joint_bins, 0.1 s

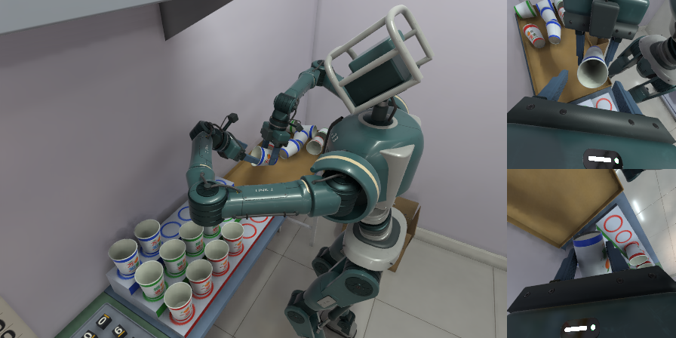R joints 103 28 -93 121 -89 72 -146, 367 -3 1059, 16 27 -95, -87 50 0, 51. L joints 95 44 -92 98 -38 71 -78, 404 59 1103, -36 -69 -62, -85 52 -8, 82. Torso joints 433. Base. Camera -64 815 1703, 41 -69 -60, -86 -51 -1

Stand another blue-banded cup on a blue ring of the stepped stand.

128 128 128 128 128 128 128 115 128 127 127 132 124 124 131 191 128 128 128 128
